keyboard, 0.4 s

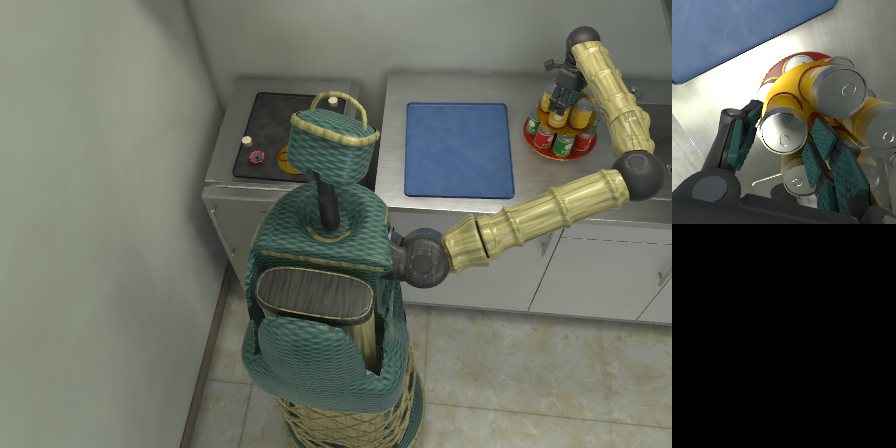R 594 1399 1335, 0 100 0, 71 0 70, 58. Base. Camera 1602, -6 83 55, 100 8 0

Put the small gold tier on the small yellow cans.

> a28 r53 w1
